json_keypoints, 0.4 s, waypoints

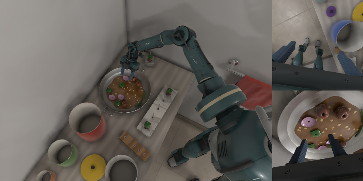R 263 -675 80, 36 19 -91, -48 88 -1, 54. L 480 -12 302, 0 0 -100, 0 -100 0, 110. Base. Camera 474 -89 1083, -20 -41 -89, -91 42 1
{"right": {"points": [219.0, -698.0, 189.2, 280.5, -707.6, 80.1, 244.5, -642.4, 79.5]}, "left": {"points": [480.5, -11.6, 422.4, 480.5, -76.5, 302.4, 480.3, 53.5, 302.4]}, "base": [0.0, 0.0, 0.000]}

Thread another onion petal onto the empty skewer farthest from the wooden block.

{"right": {"points": [212.7, -714.2, 186.6, 272.6, -732.0, 77.6, 244.9, -662.9, 76.5]}, "left": {"points": [480.5, -11.5, 422.4, 480.5, -76.5, 302.4, 480.3, 53.5, 302.4]}, "base": [0.1, 0.3, 0.000]}
